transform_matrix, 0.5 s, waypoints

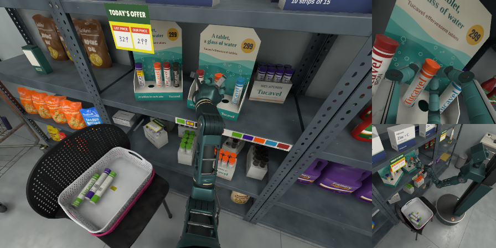R 707 -28 543, 91 -40 9, -40 -92 4, 23, tips 0 -34 158, 12 7 151, -10 5 153. Base. Head 9 43. Camera 112 13 851, 73 12 -68, 16 -99 0
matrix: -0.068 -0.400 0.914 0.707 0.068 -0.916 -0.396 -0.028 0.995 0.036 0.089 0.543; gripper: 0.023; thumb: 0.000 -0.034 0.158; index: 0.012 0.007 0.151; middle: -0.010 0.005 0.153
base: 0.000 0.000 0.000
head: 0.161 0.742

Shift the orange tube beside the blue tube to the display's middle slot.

matrix: -0.067 -0.400 0.914 0.707 0.066 -0.916 -0.396 -0.028 0.996 0.034 0.088 0.544; gripper: 0.030; thumb: 0.000 -0.038 0.157; index: 0.015 0.009 0.151; middle: -0.013 0.007 0.153
